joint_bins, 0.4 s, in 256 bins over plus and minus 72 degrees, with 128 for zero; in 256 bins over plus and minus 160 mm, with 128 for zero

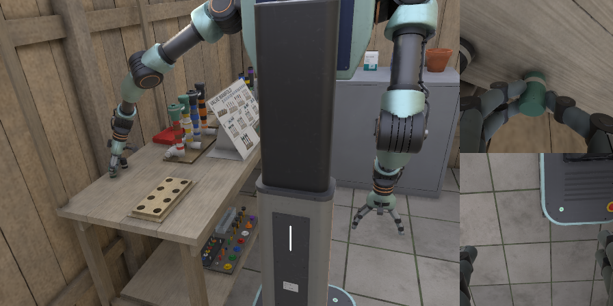R joints -40 0 92 0 -52 -90, 119 -235 685, 0 0 -100, 0 100 0, 126, tips 0 -75 146, 12 74 147, -12 74 147. L joints -34 59 43 65 -38 -4, 38 811 818, -21 35 -91, -86 -51 0, 17, tips 0 16 144, 12 -18 146, -12 -19 146. Torso joints 853. Base. Camera -896 -161 1451, 82 37 -43, 37 -92 -8

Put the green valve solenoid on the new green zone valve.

128 128 128 128 128 128 255 128 128 128 128 128 128 128 128 128 115 138 155 96 113 178 5 128 128 128 128 128 128 128 128 128 128 128 128 128
